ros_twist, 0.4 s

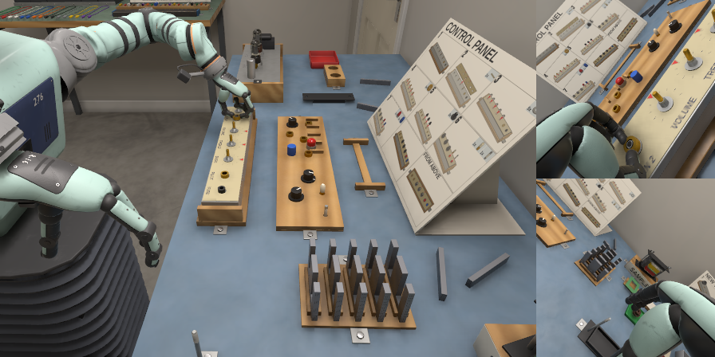R 397 -329 196, -1 0 -100, 100 0 -1, 81, tips 13 -10 103, 18 89 104, 3 90 105. L 472 255 39, 0 0 -100, -98 20 -1, 5, tips 16 -27 90, 15 -51 92, 5 -37 53. Base. Camera 563 -573 457, -2 81 -59, 100 1 -1

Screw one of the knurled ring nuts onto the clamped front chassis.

right_twist: {linear: {x: 0.001, y: 0.002, z: 0.000}, angular: {x: 0.00, y: 0.00, z: 0.00}}
right_gripper: {position: 0.081}
right_thumb: {thumb_x: 0.000, thumb_y: 0.000, thumb_z: 0.000}
right_index: {index_x: 0.000, index_y: 0.000, index_z: 0.000}
right_middle: {middle_x: 0.000, middle_y: 0.000, middle_z: 0.000}
left_twist: {linear: {x: 0.002, y: -0.002, z: -0.001}, angular: {x: 0.00, y: 0.01, z: -0.71}}
left_gripper: {position: 0.000}
left_thumb: {thumb_x: 0.000, thumb_y: 0.000, thumb_z: 0.000}
left_index: {index_x: 0.000, index_y: 0.000, index_z: 0.000}
left_middle: {middle_x: 0.000, middle_y: 0.000, middle_z: 0.000}
cmd_vel: {linear: {x: 0.000, y: 0.000}, angular: {z: 0.000}}
